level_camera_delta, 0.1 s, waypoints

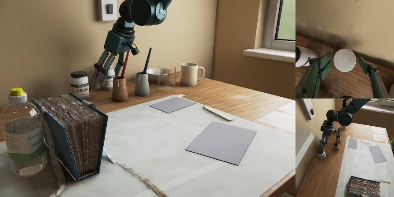R -177 292 1149, -36 91 22, 53 0 85, 105. Camera 1102, 0 33 94, 100 0 0

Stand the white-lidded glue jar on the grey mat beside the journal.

R501500500500500500460
